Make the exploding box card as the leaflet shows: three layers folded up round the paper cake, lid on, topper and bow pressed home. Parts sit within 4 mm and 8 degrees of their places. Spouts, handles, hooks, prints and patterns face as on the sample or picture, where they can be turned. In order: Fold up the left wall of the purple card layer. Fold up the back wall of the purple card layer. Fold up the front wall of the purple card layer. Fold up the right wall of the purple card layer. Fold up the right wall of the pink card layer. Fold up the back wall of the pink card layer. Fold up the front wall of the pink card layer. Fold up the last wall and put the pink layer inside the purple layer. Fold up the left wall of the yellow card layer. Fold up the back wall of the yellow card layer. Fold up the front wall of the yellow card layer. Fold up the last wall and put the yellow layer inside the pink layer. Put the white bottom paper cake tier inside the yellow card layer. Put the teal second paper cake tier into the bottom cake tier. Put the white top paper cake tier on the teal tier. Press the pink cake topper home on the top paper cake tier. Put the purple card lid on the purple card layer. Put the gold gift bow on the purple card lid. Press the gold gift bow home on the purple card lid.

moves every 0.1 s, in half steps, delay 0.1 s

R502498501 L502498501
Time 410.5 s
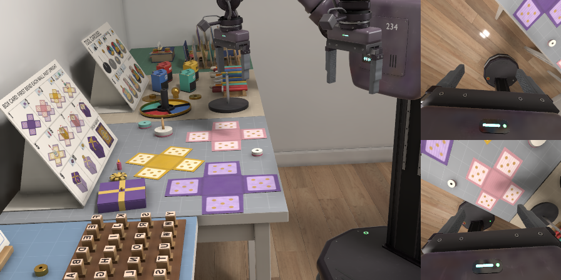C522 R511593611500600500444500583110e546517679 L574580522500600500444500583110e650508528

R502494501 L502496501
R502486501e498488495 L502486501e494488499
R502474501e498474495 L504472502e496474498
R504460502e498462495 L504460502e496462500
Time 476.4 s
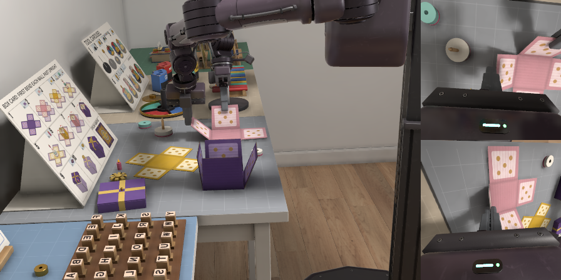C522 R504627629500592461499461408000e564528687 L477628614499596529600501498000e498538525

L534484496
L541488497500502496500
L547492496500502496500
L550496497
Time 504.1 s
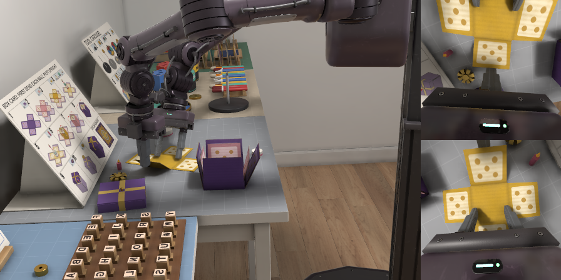C522 R463639574482589457408500539055e533549643 L451632547499600498592500461000e498533499

L510486520511500495500
L514488527521500492500
L515492530528500488500
L516496532531500486500
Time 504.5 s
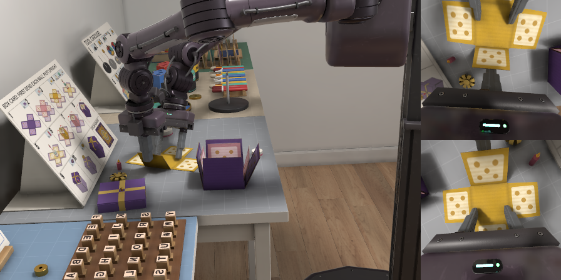C522 R463639574481588457408500539055e533549643 L454630552505599511592500461000e499534495

L517498538533500485500
L516502537534500487500
L515504535534500487500
L514508531533500485500
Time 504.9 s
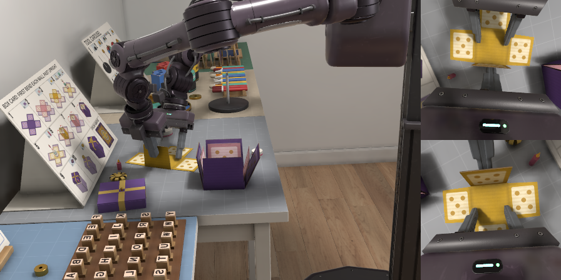C522 R462639574481588457408500539055e533549643 L457630560515592536592500461000e501539491

L514514531533500485500
L514518529526500489500
L514520527517500494500
L511516521
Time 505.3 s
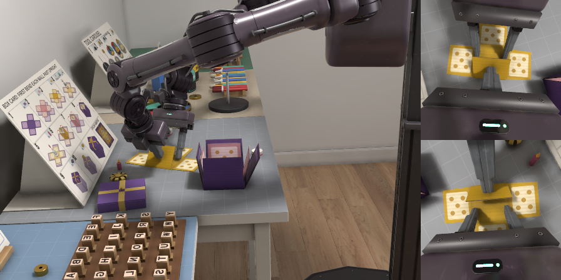C522 R462639574481589457408500539055e533549643 L459634566522582552592500461000e502545491

R502506499 L506512512
R505498506 L504508507
R512488519498500501500 L504508504
R519486542495500503500 L505510506
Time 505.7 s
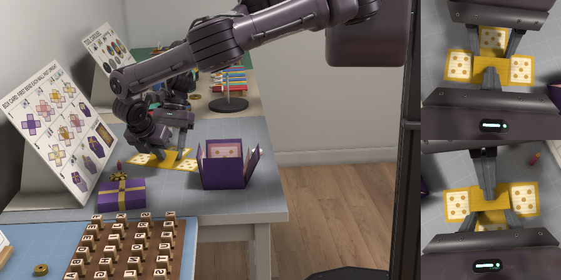C522 R463639575482588457408500539055e533548646 L460636568522582553592500461000e502546492

R524490555491500505500 L508510507
R521504541493500504500 L508506507
R509514513 L505502502499502503500
L501498493498512510500
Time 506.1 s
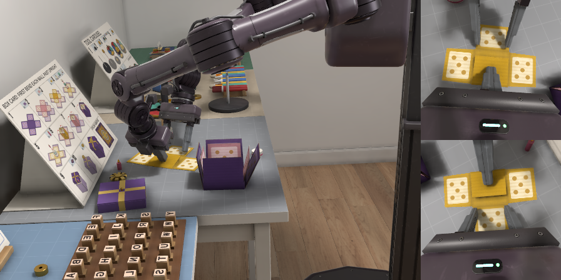C522 R467639584479586453408500540055e538550656 L461638569522582553592501461000e502547492

R501504497 L496490484496524518500
L494482483494530523500e488466508
R503504501500500500500 L494476483494532523500
L492472479493532522500
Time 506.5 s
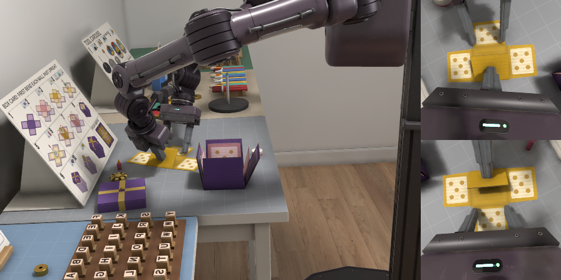C522 R466639583480586453408500539055e538550656 L459634566519587545581513442000e501541492

L492472475493530522500
L491476469492532520500
L487482462491532518500
L486486464491532518500
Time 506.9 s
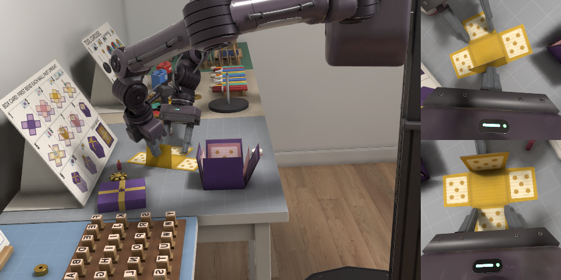C522 R466639583480586453408500539055e538550656 L456630559515592536562520424000e501534491

L488492468493532517500
L495496480496520509500
L499498494497506504500
hold
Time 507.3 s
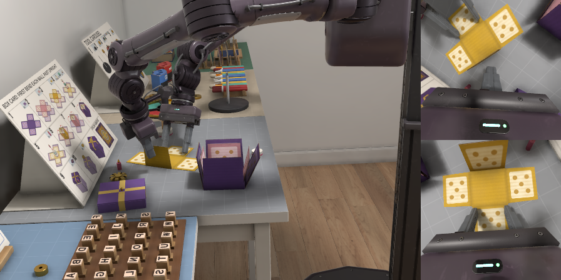C522 R466639583480586453408500539055e538550656 L454629554513594530548521415000e501531491

hold
hold
hold
L503490501497514504530
L503478501493530508500
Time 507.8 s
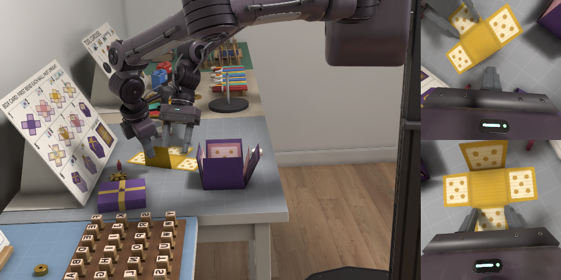C522 R466639583480586453408500539055e538550656 L454628554513595529544521413000e500530491

L503466505488550515500
L506462508481568521500
L513472521479578524500
L516488532480578523500e492462564
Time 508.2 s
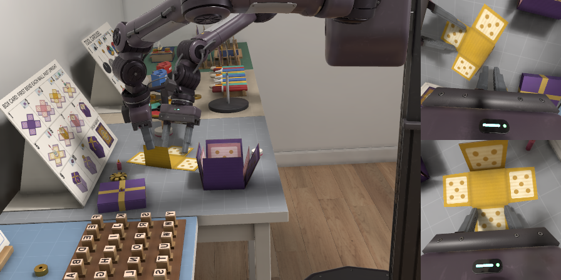C522 R466639583480586453408500539055e538550656 L455621556508599512496512401025e499521500

L515514530485562519500e494478559
L511532521488544513470e493508548
L507534510494522505500e494524528
L504526503501506502500
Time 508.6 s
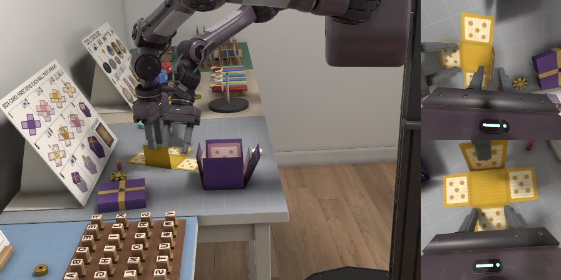C522 R466639583480586452408500539055e538550656 L458626561501600501461501408030e498520509

L501514497508500498500
R504502500502500499460 L499504494517500494500
R504494500500500500460 L498500487528500488500
R502484499500500500460 L497502486535500485500
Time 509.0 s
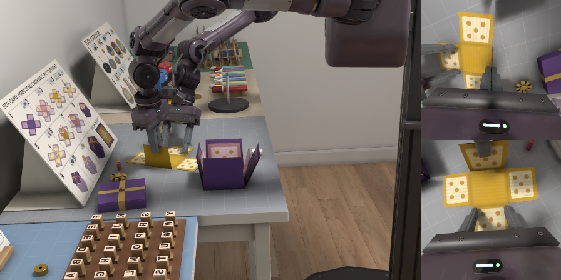C522 R467639583480586453408500539055e538550656 L457628560506599513461515409000e498523502

R497472504504500500500e490478494 L496504484537498485500
R495466512508500498460e489470492 L497502486536498486500
R490468521510500497464e487472487 L504488494522500491500
R487474527512500496500 L512476505
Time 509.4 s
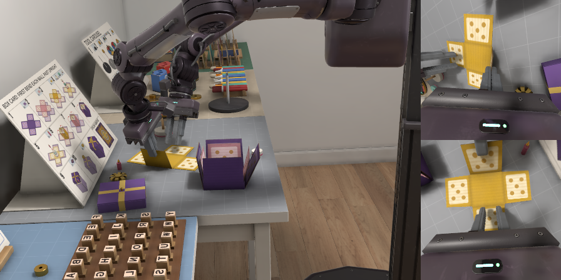C522 R465633585481588457408499539007e536544656 L456628557515592537464539415000e501527491

R481488534517502494500 L533478521
R480504539521502492500 L557490529
R483516533518502495500 L566494534
R489524526514500497500 L566496534
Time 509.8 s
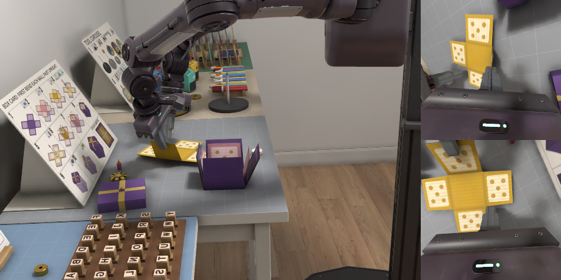C522 R460633593484594469408498540000e533541649 L466625563515592537464540416000e502526487

R494526519510500497500 L566498536
R497524513506500499500 L564496537
R502520508504502500500 L553496529
R506514504 L539498520
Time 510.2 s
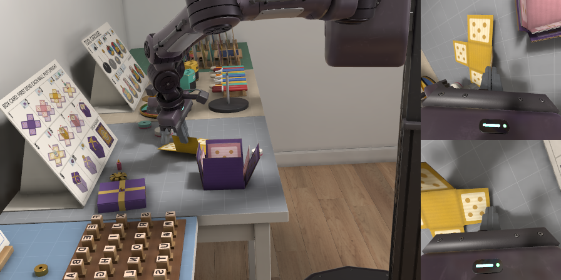C522 R459638595486596475409497540000e531543644 L479625570515592536464539415000e503527486

R513506495500500500500 L521498510
R519500493 L508498503
R518488495
R514476497 L501500502500500500500
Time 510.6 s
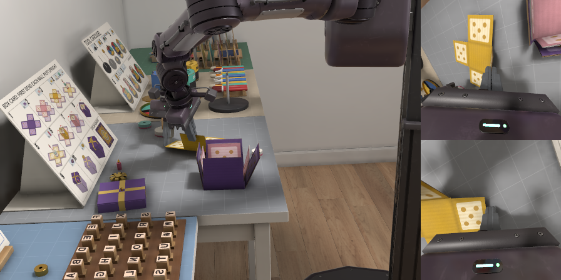C522 R461639595486596475409497541000e532543646 L482625571516592536464540416000e503527486

R513474495 L497504504
R512476494 L497508504
R514476493 L497510504
R516476492 L499510503
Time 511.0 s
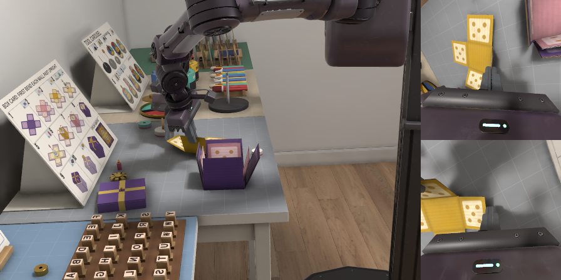C522 R463633594486596475409497540000e533540649 L482627571516592536464539415000e502528487

R518478491498498496500 L500510504
R521480492497498495500 L500510504
R524484490497498495500
R527488491
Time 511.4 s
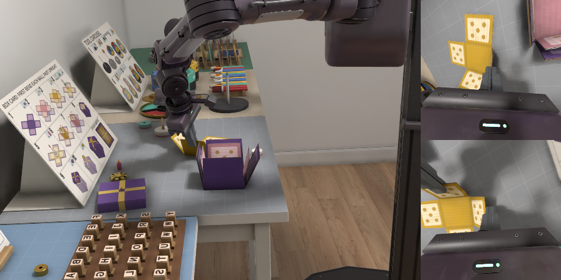C522 R466629592489596474408500539000e533538650 L481629571516592536464539415000e502529487

R534492487498498496500e501492506
R538496487497500495500
R540498486498500496500
R540500486499498498500
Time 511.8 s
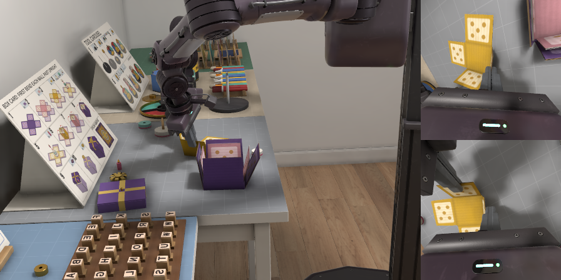C522 R474628589491596472408503539000e534537654 L481629571515592536464540416000e502529487

R537504485498498496500
R536510486
R534516487
R529522490
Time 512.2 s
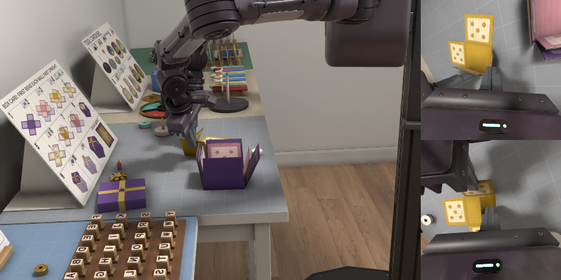C522 R481631586493596472408505538000e536539656 L481629571515592536464540416000e502529487

R523526493
R518530495
R510528497
R506524499
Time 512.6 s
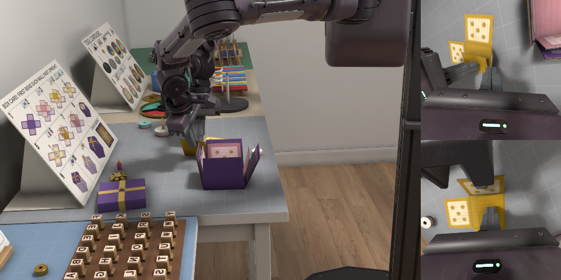C522 R485637584493596472408505538000e536543656 L481629571515592537464540416000e502529487

R504514500
R504506503
R497494504
R494482505499500498500
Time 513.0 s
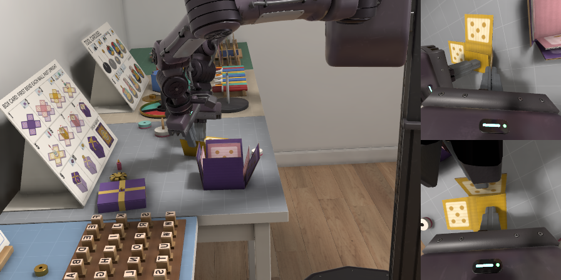C522 R485638584493596472408505538000e536544655 L481629571515592536464540415000e502529487

R490470507
R490466507
R484468508
R479470511
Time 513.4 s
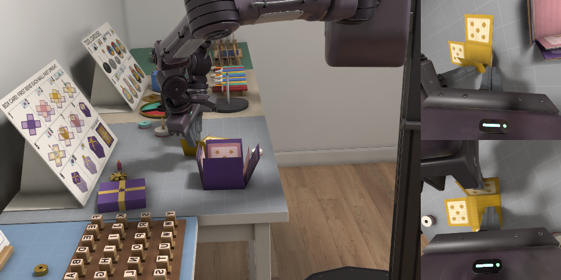C522 R481631586494596471408506538000e536541656 L481629571515592537464540416000e502529487

R473474514501500502500e488478486
R471480514
R480486510
hold
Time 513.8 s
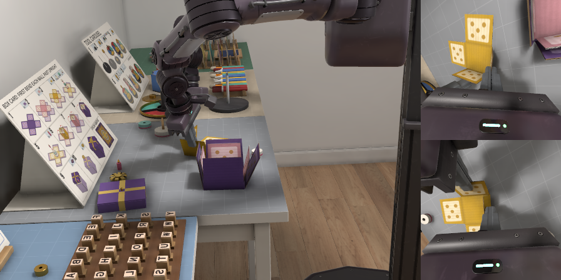C522 R476627588493596471408505538000e534537654 L481629571515592537464540415000e502529487

hold
hold
hold
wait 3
R488496508501500502500
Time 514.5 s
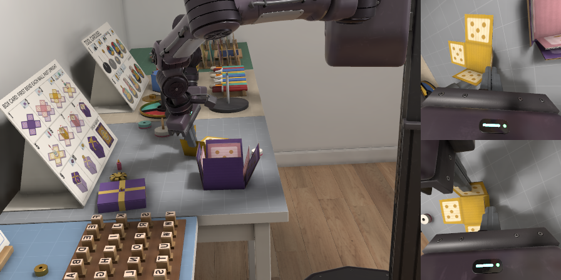C522 R475627588493596471408505538000e534537654 L481629571515592536464540415000e502529487

R477494512
R482494509501502502500 L501498502
hold
hold
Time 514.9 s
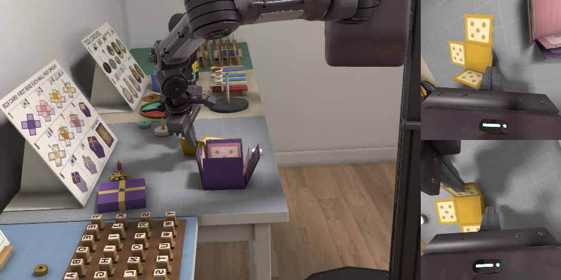C522 R472626590492596472408504539000e534536653 L481629571515592537464540415000e502529487

hold
hold
R505482506
R515468508
R547470499
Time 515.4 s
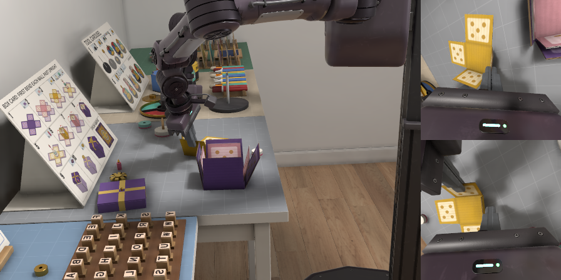C522 R472624590492596472408503539000e535535655 L481629571515592537464540416000e502529487

R580482484
R596492472
R600502467501498502500e515506526
R597514462e509510513
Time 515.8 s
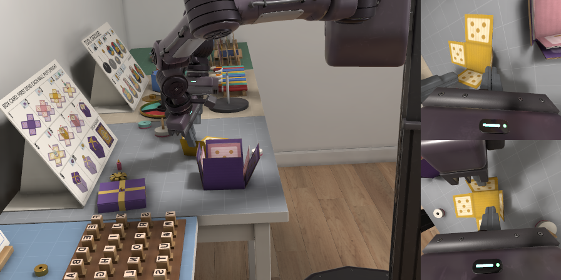C522 R489621586491596472408503539000e539535663 L481629571515592537464540415000e502529487

R591522458500500500500e504520504
R585536455e498532492 Le496494509
R574548456e495540482 L503498501
R557556462e495538480 L503490501
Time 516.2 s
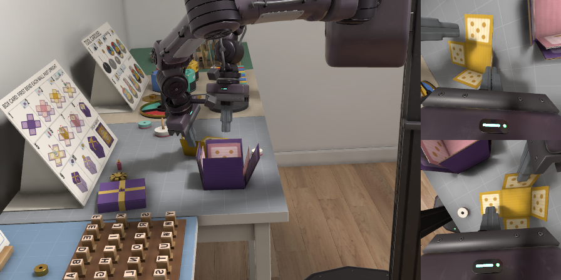C522 R508627577491596473408502539000e539541662 L481629571515592537464540416000e502528487

R538558474 L504484500
R519546488 L502478499
R503528501 L502480499
R490512507 L503486501
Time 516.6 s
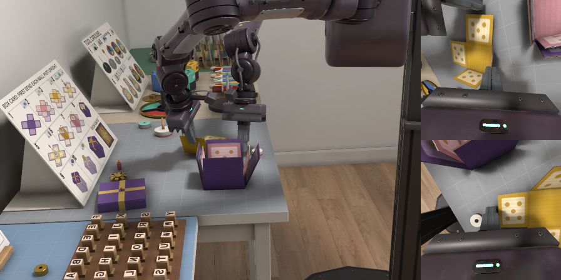C522 R514638572491596473408502539000e539547659 L481626571515592537464540415000e502526486

R484502508
R488486506
R491476505
R493474504 L507506501
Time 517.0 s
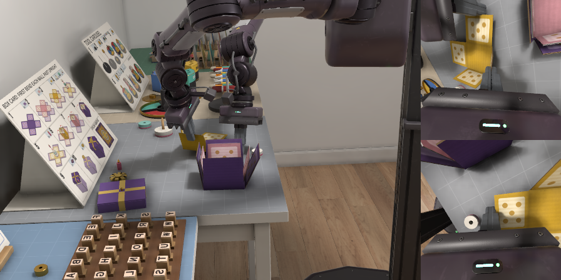C522 R512638573491596473408503538000e539546659 L480625571514592537464539415000e502526486

R491474505 L507512501499502498500
R489474505 L507514501
R488474506 L507514501
R488476506500500504500 L505512502
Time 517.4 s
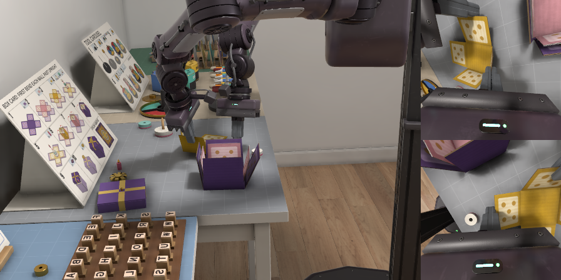C522 R510633574491596473408503539000e539544660 L481627571515592536464539415000e502527487

R484480508501502506500 L503510501
R480484510505504509500 L503506501
R477488512505504511500e496486496
R473492514505504513500e497486499
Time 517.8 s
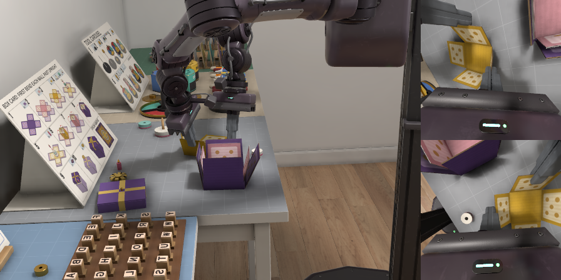C522 R506629575486596475408497540000e538541660 L481629571515592536464539415000e502528488

R466496517505504513500
R464498518505504511500
R466500517505502509500
R468506516504502507500
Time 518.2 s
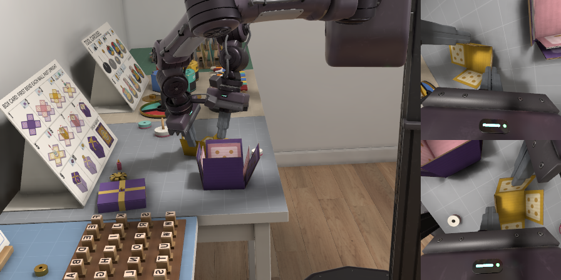C522 R498628579477595479410488542000e538540660 L481629571515592536464539415000e502528488

R470510515504502507500
R473516514
R477522512
R482526509
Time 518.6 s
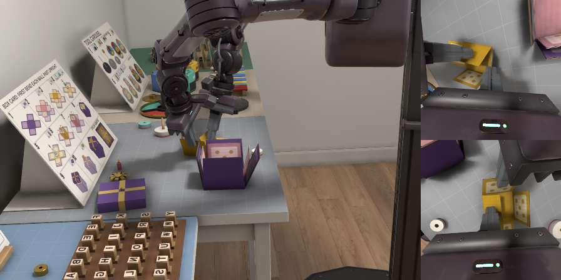C522 R491631582473594481411483543000e538541660 L481629571515592536464539415000e502528488

R488528506
R494526505
R499522503e498504496
Re497502495
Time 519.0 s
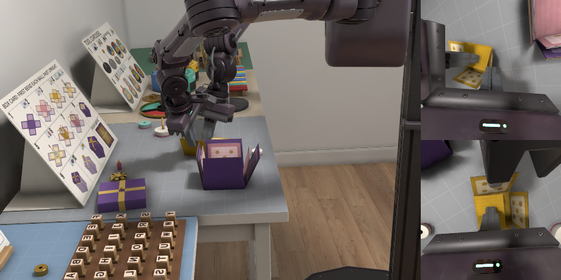C522 R488638583473594481411484543000e538543658 L481629571515592536464539416000e502528488

R503502501501502502500 L503498501
R506494499
R512482496500502504500
R513472495
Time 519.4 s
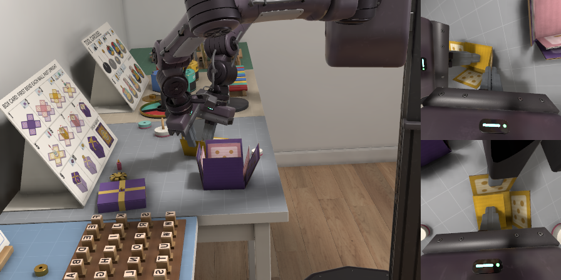C522 R489637583472594481412482544000e538543659 L481629571515592536464539415000e502528488

R515468495502500504500
R520468495501500502500
R526470489499500498500
R532474488497498495500
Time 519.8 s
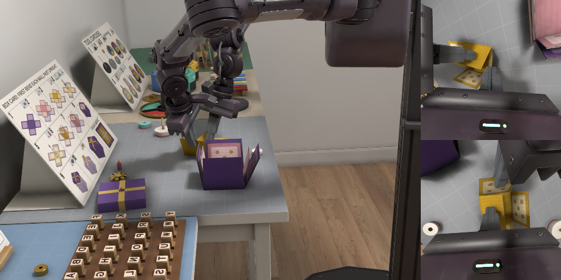C522 R493631581470594482412480544000e538541660 L481629571515592536464539415000e502528487

R537478485496498493500e498486501
R536486486497498490500e497490499
R534490492497496490500 L503498501498500501500
R535494525 L505496506486500507500
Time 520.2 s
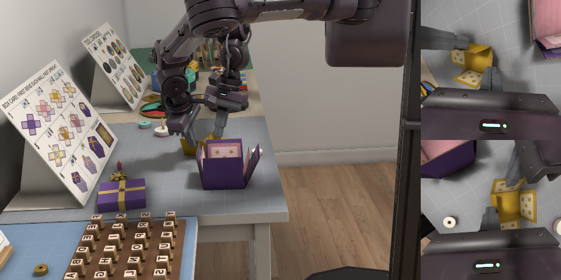C522 R500627578476595479410487543000e538539661 L481629571515592536464539415000e502528488

R534496559 L506494512471500513500
R527496580 L509494518465500515500
R518494585498500496500 L509494518463500516500
R494488577497498490500e538478544 L507496514463500515500
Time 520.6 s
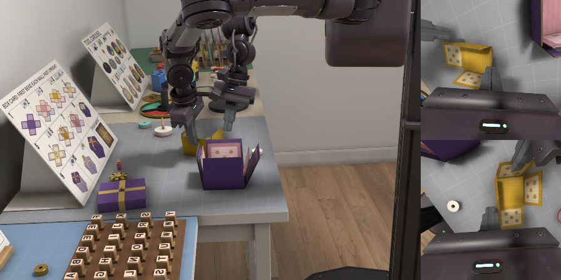C522 R506626591478595478410488542000e548538674 L482628574507598516461518409000e498524503

R467482568498496487500 L506496512467500515512
R454480555498496487500 L505498506480500510500
R457480540498496487500
R474486520 L501498497
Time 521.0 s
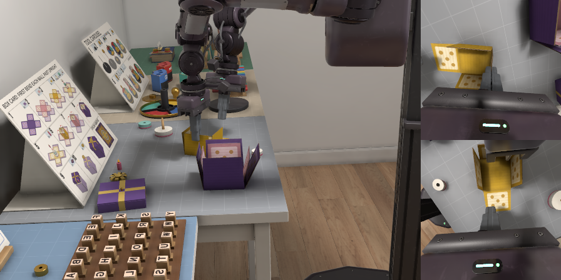C522 R499623606487596476408498540000e551533678 L483628576498600496461496408011e497522515

R493494504501500497500
hold
hold
hold
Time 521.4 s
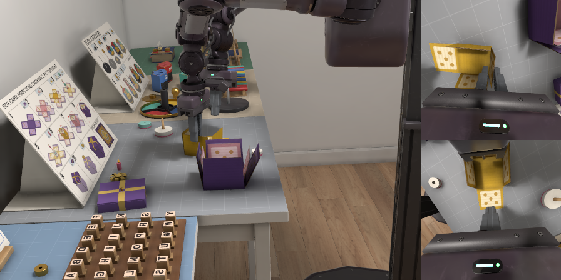C522 R496621607490596476408500539000e550532677 L483628576498600497461496408012e497522515

hold
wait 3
R503500496 L503500496
hold
hold
